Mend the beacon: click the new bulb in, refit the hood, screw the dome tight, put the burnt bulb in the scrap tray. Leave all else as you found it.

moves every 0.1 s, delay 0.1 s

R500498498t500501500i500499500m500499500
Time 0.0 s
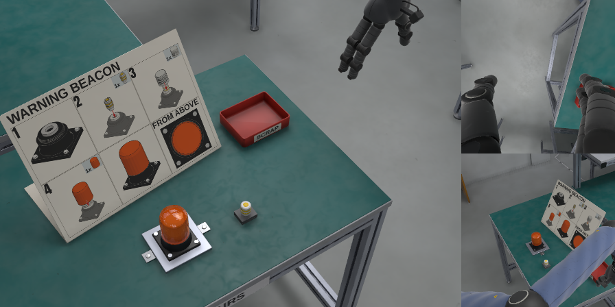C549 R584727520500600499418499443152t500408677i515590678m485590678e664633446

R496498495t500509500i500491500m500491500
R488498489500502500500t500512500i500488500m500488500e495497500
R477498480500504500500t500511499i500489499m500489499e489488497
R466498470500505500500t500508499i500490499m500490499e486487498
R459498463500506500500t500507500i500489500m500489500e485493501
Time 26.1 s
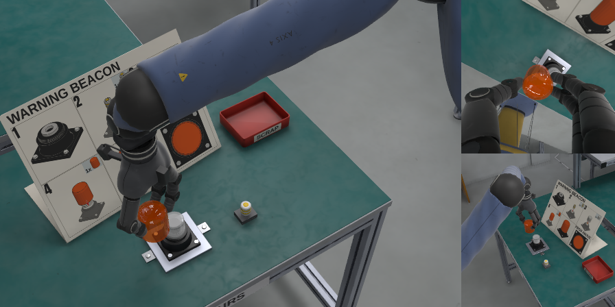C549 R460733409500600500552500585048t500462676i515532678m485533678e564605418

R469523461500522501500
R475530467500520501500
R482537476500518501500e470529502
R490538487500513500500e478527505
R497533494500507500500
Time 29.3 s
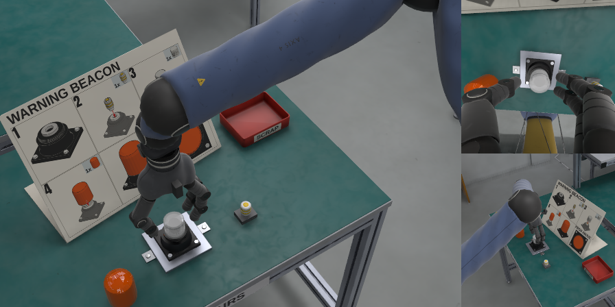C549 R470750421500600499584500555065t500455677i515543678m485543678e571617433

hold
hold
hold
Rt500504500i500495500m500495500
R500499499t500505500
Rt500505500i500495500m500495500
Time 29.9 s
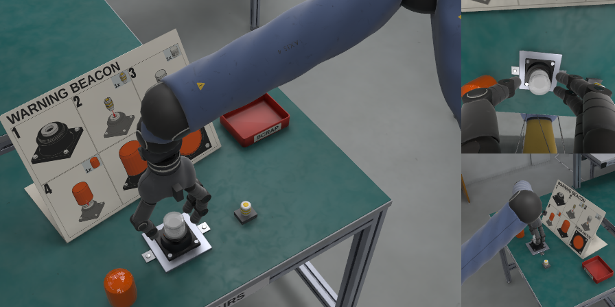C549 R470751421500600500584500555062t500457677i515541678m485541678e570618433

Rt500505500i500494500m500494500
Rt500506500i500494500m500494500
R500499499t500506500i500494500m500494500
Rt500506500i500494500m500494500
Rt500506500i500494500m500494500
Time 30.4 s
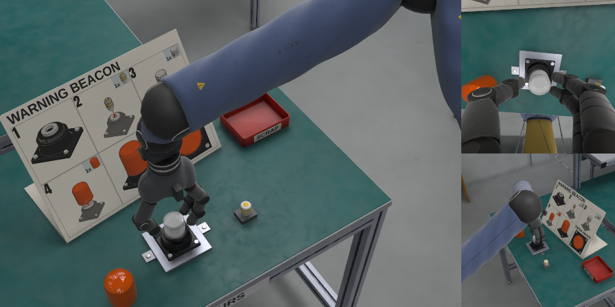C549 R470751421500600500584500555047t500465677i515534678m485533678e570618433

Rt500506500i500494500m500494500
Rt500506500i500494500m500494500
Rt500501500i500494500m500499500
Rt500507498i500495498m500495498
Rt500518493i500487495m500486495
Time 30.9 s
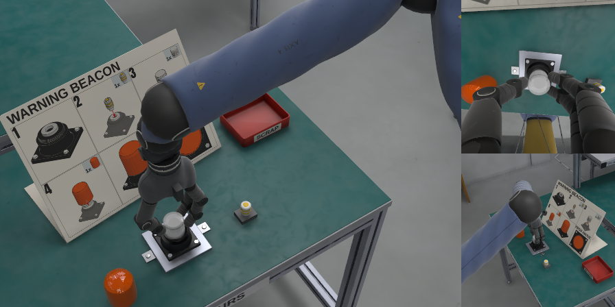C549 R470751421500600500584500555035t500470677i515527679m485527679e570618433

Rt500529488i500480492m500478492
R500498499t500531487i500478492m500477492
R500492499
R500484498m500476492
R500472498t500528488i500478492m500476491
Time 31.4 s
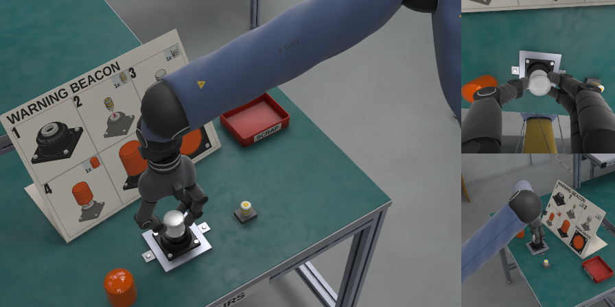C549 R470750421500600500584500555030t500473676i515526678m485527678e570618433

R499464499
R493467498
R485478495
R473494493
R462507491e462509488
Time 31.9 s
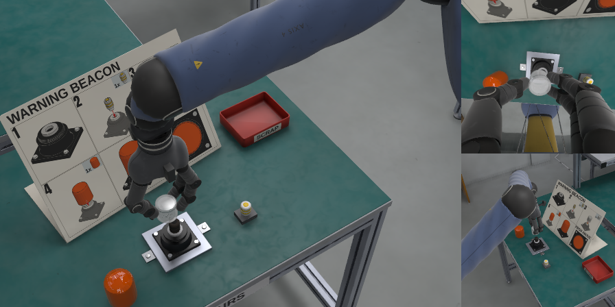C549 R464736419500600500584500555030t500474676i515524677m485527678e569612427

R455515489e455515486
R452516488e453519485
R452519487e454523486
R454521488i500481493m500475491e456524486
R463528490
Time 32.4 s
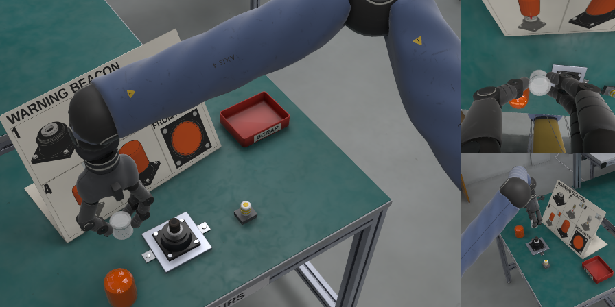C549 R440746414501600499584500555029t500474676i515524677m485527678e545621419

R473534493
R485535496
R495531498
R500521499
R501512499
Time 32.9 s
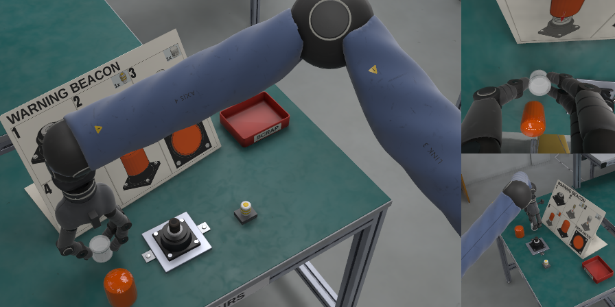C549 R433761412501600499584500555030t500474676i515524677m485527678e535631418

R500504499
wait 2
Rt500521492i500484495m500481494
R500499499t500507498i500494499m500493499
Rt500499500i500501500m500501500
R500498498t500498500i500502500m500502500
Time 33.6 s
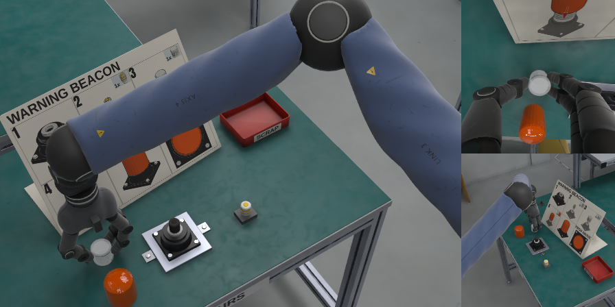C549 R433763413500600500584500555032t500472676i515526678m485527678e535632419

R500491498t500498500i500503500m500503500
R500482499t500497500i500504500m500504500
R502470500t500493500i500507500m500507500
R507463500t500494500m500505500
R520466503
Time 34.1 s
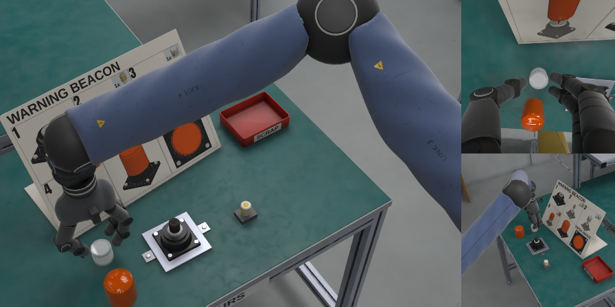C549 R433754413500600500584500555044t500466676i515532678m485534678e537629418

R534474506
R545481510e539481516
R550484511
R551486510
R549487509
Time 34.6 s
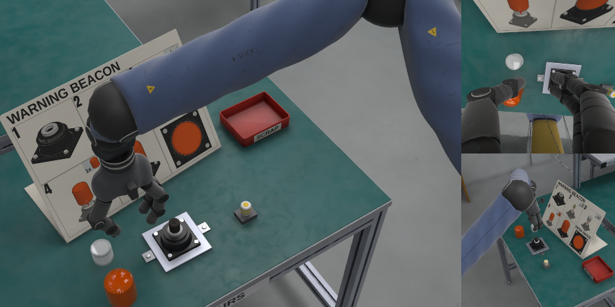C549 R453743417499600500584501555049t500464676i515535678m485535678e555617424

R541494508
R530503506
R517518503
R506528500e496514509
R501527498
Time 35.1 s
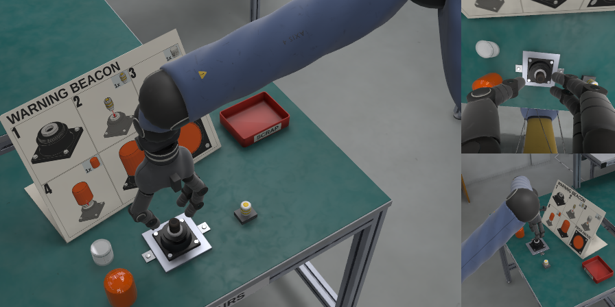C549 R470746421500600500584501555049t500464676i515535678m485535678e572615432

R500517499
R501507499
hold
hold
hold
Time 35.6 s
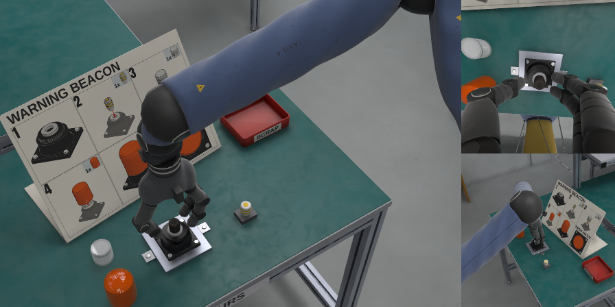C549 R470752421500600500584500555049t500464676i515535678m485535678e570619433

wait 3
Rt500505500i500496500m500494499
R499499499
Ri500496500m500495500
Rt500505500i500496500m500496500
Rt500505500i500496500m500496500
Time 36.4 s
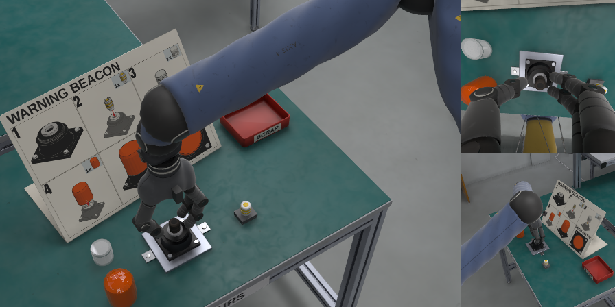C549 R470753421500600500584500555039t500468676i515531678m485530678e569619433

Ri500496500m500495500
Rt500505500i500496500m500495500
Rt500504500i500496500m500496500
Rt500504500i500496500m500495500
Rt500504500i500496500m500496500
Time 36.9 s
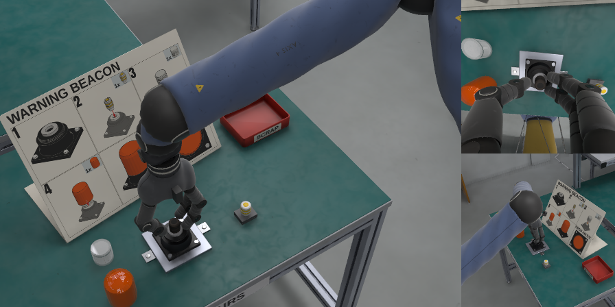C549 R470752421500600500584500555026t500476676i515525678m485523678e569619433

Rt500504500i500496500m500496500
Rt500504500i500496500m500495500
Rt500504500i500496500
Rt500504500i500496500m500495500
Rt500504500i500496500m500501500
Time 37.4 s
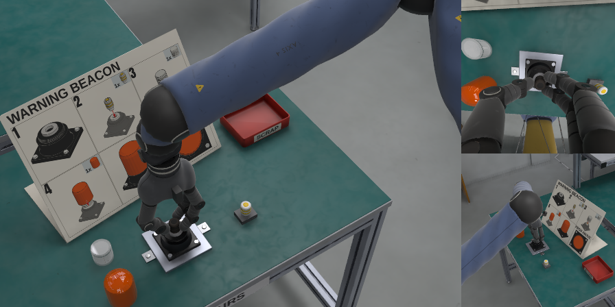C549 R470752421500600500584500555014t500482676i515519678m485518678e569619433

Rt500499500i500496500m500501500
Rt500501499i500501500m500498499
Rt500511495i500493497m500489496
Rt500520491i500487494m500483493
Rt500520491i500485494m500483493
R500497499m500484494
R500495499t500519491
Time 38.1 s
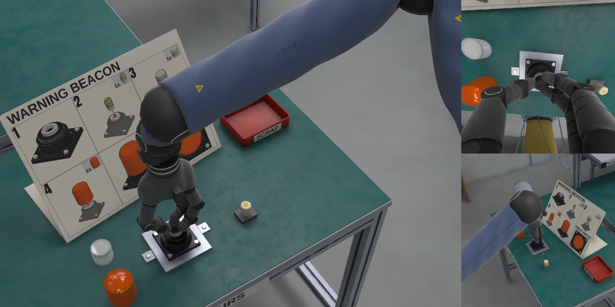C549 R470753420500600500584500555008t500484675i515515677m485515677e569619433

R500494499t500521490i500486494m500483493
R500492499t500524488i500483493m500481492
R500493498t500525487i500482492m500480491
R500493499t500525487m500479491
R501489502i500481492
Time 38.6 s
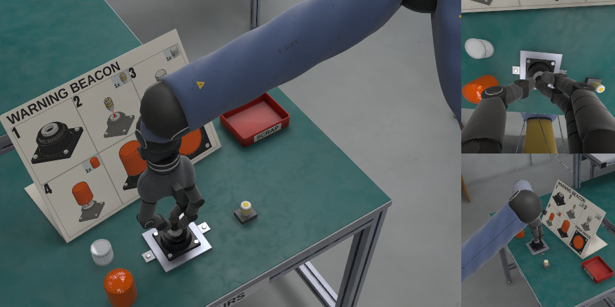C549 R470750420500600500584500555008t500485675i515515677m485515677e570618433

R504482506t500526487
R510483516
R517493529
R523504540e522504513
R526509545e523506514
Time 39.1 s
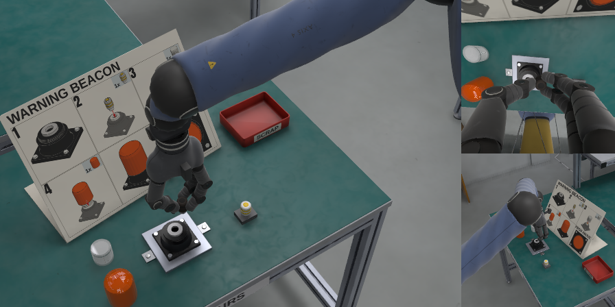C549 R475745430500600500584500555007t500486675i515515677m485515677e576615434

R527513545e523512517
R525520541e522528526
R518526531e515532526
R510531518e504528518
R504527506e497519510
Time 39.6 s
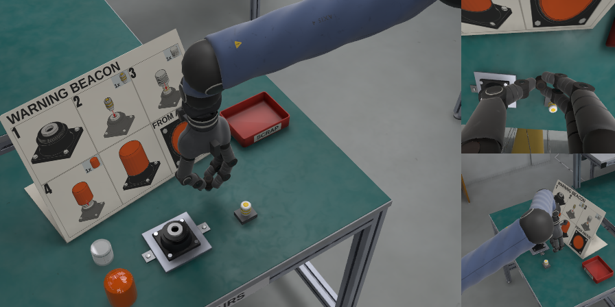C549 R487756450500600499584501555007t500486675i515515677m485515677e588624444

R501518500e496513506
R500508499e497507504
hold
hold
hold
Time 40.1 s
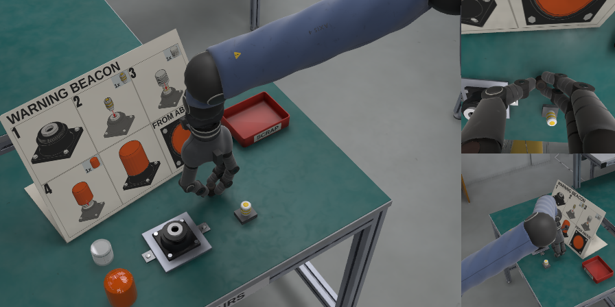C549 R487763451500600500584500555007t500486675i515515677m485515677e587629447

Rt500519491i500485494m500483493
R500499499t500507497i500495498m500494498
Rt500499500i500501500m500501500
R500498499t500498500i500502500m500502500
R500491499t500497500i500503500m500503500
R501483498t500497500i500504500m500504500
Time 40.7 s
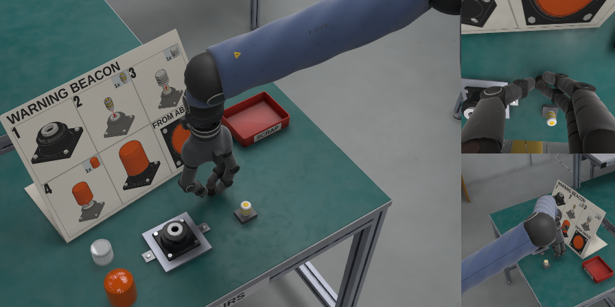C549 R487763452500600500584500555012t500483676i515518677m485517678e587629447

R504473495t500492500i500507500m500507500
R510469491i500507500
R521475483t500495501i500504501
R531486476i500501501e529489499
R536495473e530493501
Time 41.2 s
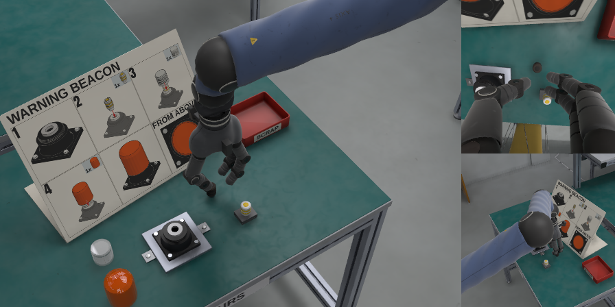C549 R494751447500600500584500555028t500475676i515525678m485524678e594623445

R533498475e528496502
R523504482
R512508489
R504507495t500499500
hold
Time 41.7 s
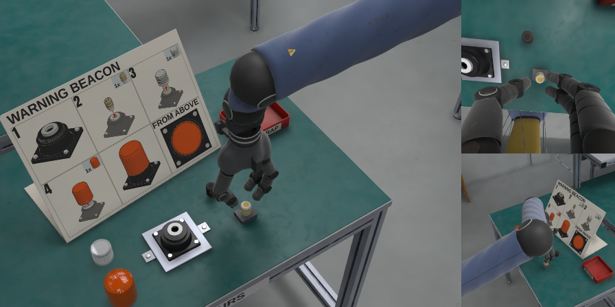C549 R506753438500600500584500555028t500474677i515525678m485525678e606621446

R500499499
hold
hold
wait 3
R500509498
R500518498
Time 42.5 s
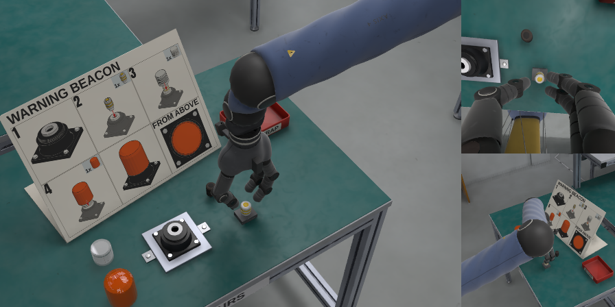C549 R506753438500600500584500555029t500474677i515525678m485525678e606621446

R501522499
R500516500
R501509499
hold
hold
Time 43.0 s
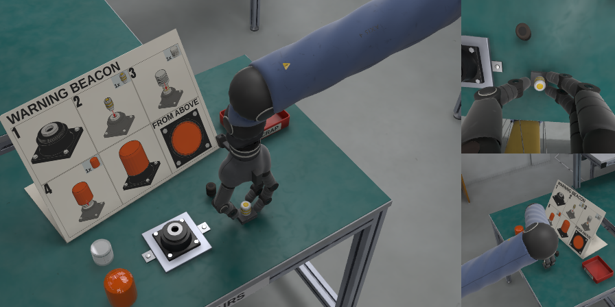C549 R506762438500600500584500555029t500474677i515525678m485525678e603626449

hold
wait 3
Rt500505500i500495500m500496500
hold
R499499498t500505500i500495500m500496500
Rt500505500i500495500m500496500
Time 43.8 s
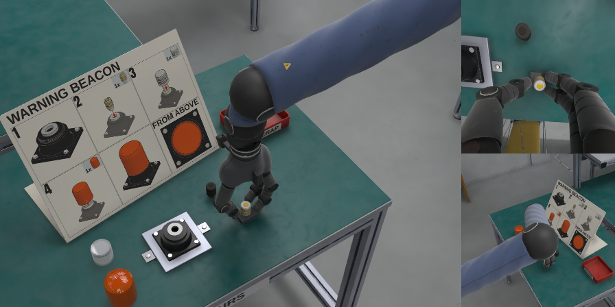C549 R506762438500600500584500555022t500477677i515521678m485522678e604626449

Rt500505500i500495500m500496500
R500498499t500505500i500495500m500496500
Rt500505500i500495500m500495500
Rt500505498i500496499m500497499
Rt500515493i500489495m500489495
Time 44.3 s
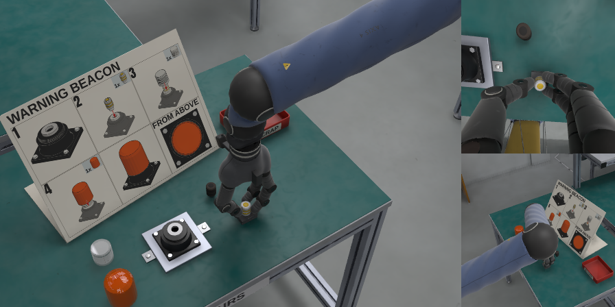C549 R506762438500600500584500555012t500482677i515516679m485518678e603626449

Rt500525487i500481491m500481491
R500496499t500528485i500479490m500478490
R500490499m500477491
R498482498i500480491m500477490
R493474495e499487492
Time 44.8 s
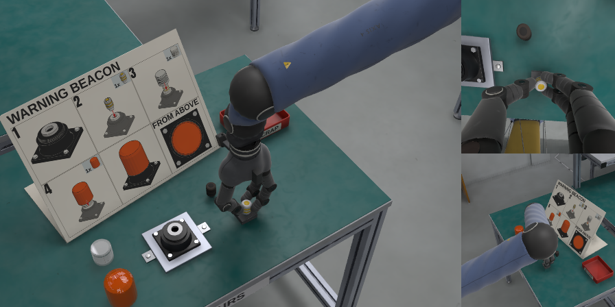C549 R506759438500600500584500555007t500486675i515514677m485517678e604625448

R483472491e489485489
R470475485e475488488
R460482480e464493489
R454488478e457497488
R453491477e456500488
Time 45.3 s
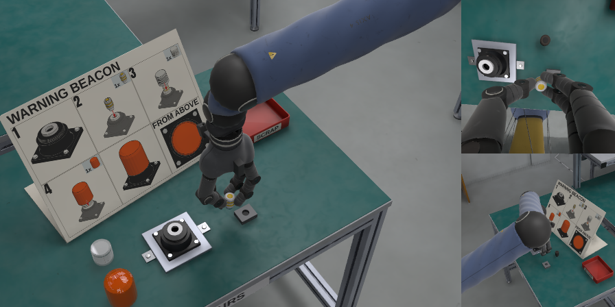C549 R495749432500600500584500555007t500486675i515513677m485517677e595619442

R453492476e456501487
R458493479e461502488
R465497482e468504490
R477504488
R488510494
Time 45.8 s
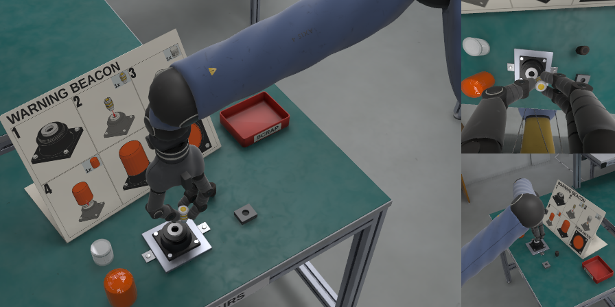C549 R471746421501600500584500555007t500486675i515513677m485517677e572619435

R496511498
hold
hold
R500498498
hold
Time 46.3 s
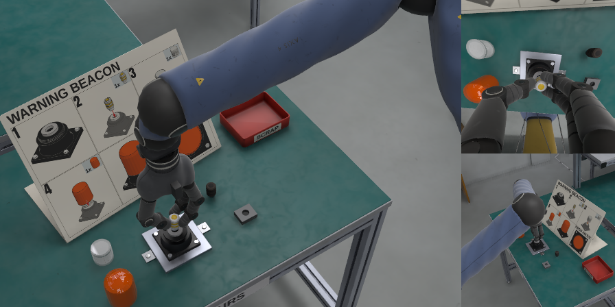C549 R470749421500600500584500555007t500486675i515513677m485517677e570621435

hold
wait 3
R499499499501500499500
R499500499
R499500498501500499500
R500501499
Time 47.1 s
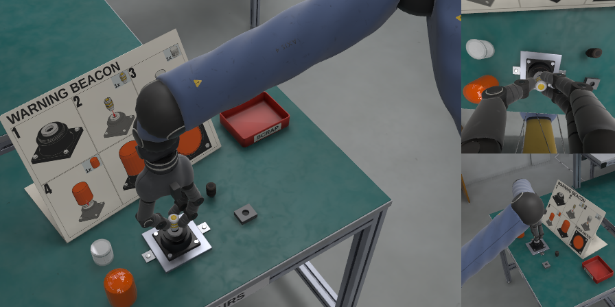C549 R469750421501600500584499555007t500486675i515513677m485517677e569621435

R500501499
R500503499
R500504499
R499504499
hold
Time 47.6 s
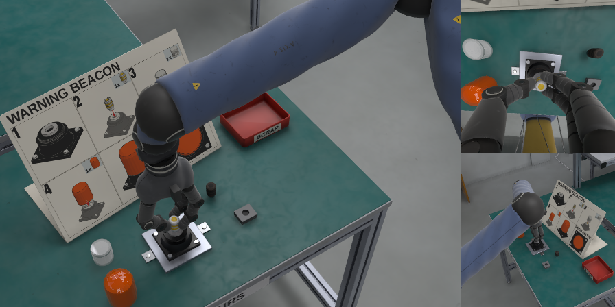C549 R469751421501600501584498555007t500486675i515513677m485517677e569621435

hold
R500499498t500525487m500476489
hold
hold
hold
R500501499
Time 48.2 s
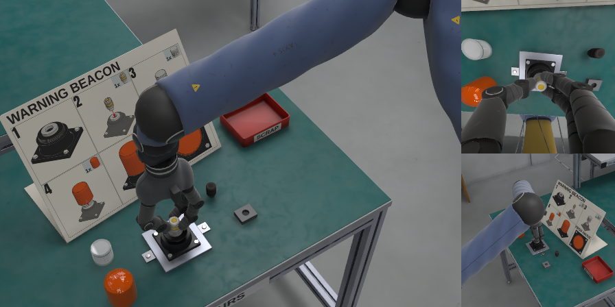C549 R469752421501600501584498555007t500486675i515513677m485517677e568622435

R500504499
R499506499
R499506499
R500507499
R500509499
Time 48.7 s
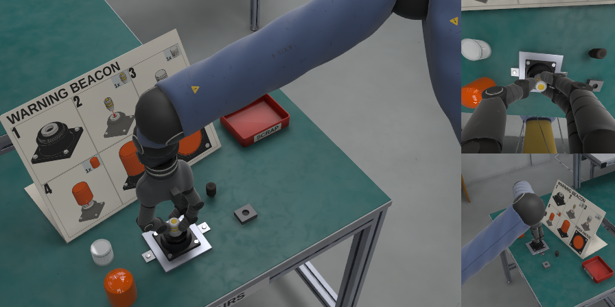C549 R469753421501600501584498555007t500486675i515513677m485517677e568623435

Rt500526486i500480491m500478491
hold
hold
R500503499
R500500499
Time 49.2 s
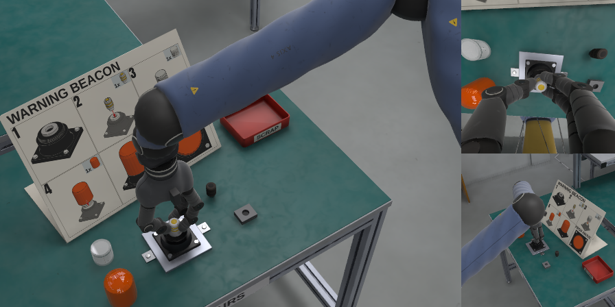C549 R469754421502600501584498555006t500486675i515513677m485517677e567623435

R500497499
R500496499
R500496499
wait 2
R500497499t500514494i500490496m500488496
R500499499t500501500i500499500m500499500
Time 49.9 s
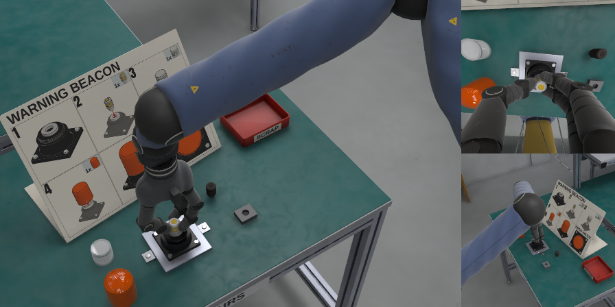C549 R469753421502600501584498555007t500486675i515513677m485518677e568623435

Rt500499500i500501500m500501500
R500498498t500498500i500503500m500503500
R500492498t500497499i500504499m500503499
R500483498t500491500i500511500m500508500
R499472498t500481500i500521500m500518500
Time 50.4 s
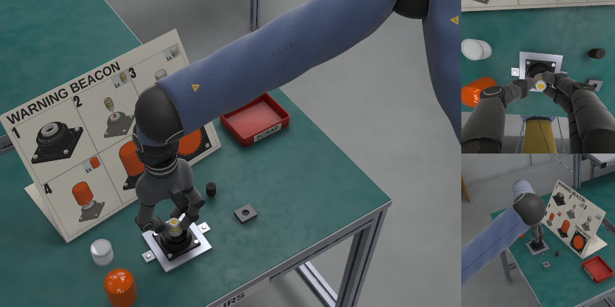C549 R469751421501600501584498555015t500482676i515517677m485521677e568622435

R496468498i500520501m500515501e502484489
R486475496i500512500m500508500
R474489493t500495500
R462503490t500498501
R455510489
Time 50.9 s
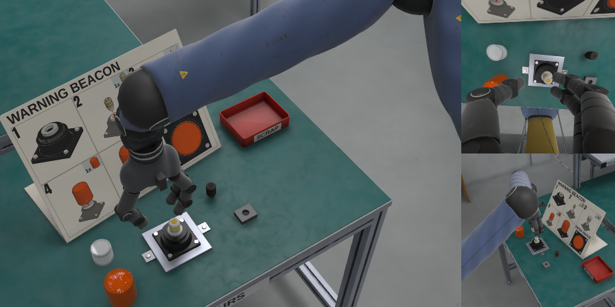C549 R462741419501600501584499555050t500463676i515536678m485536678e566616430

R452514487500500501500
R451513487
R455514488500500502500
R461514490
R475516494
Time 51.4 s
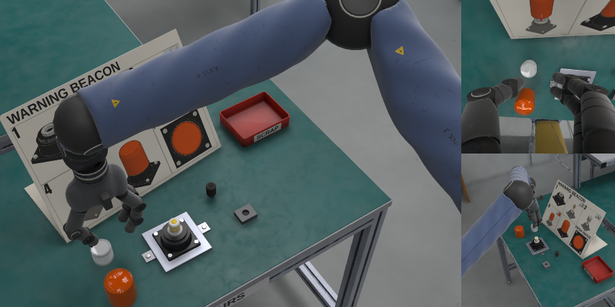C549 R438748413501600500584499555051t500463677i515536678m485536678e544625422

R488515496
R497509498
R500502499500500501500
hold
hold
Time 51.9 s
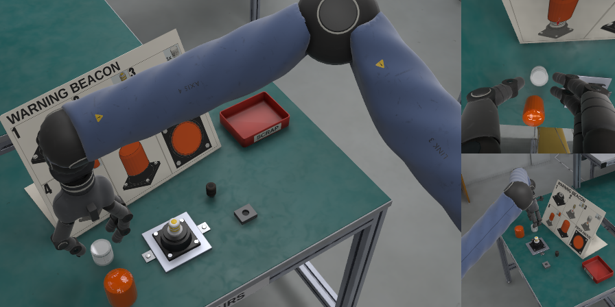C549 R433754412500600500584500555051t500463677i515536678m485536678e537630420

hold
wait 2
R500504499e496503499
R500510499
R500517499
R500520499
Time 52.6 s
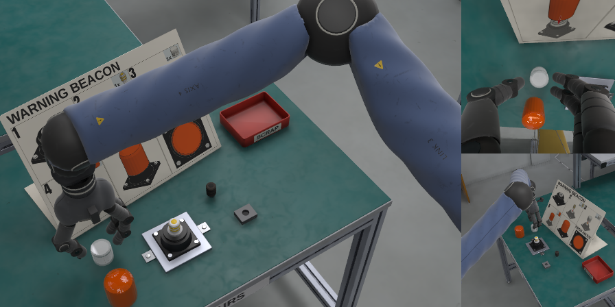C549 R433756412500600500584500555051t500463677i515536678m485536678e537631420

R501517499
R501511499
hold
hold
hold
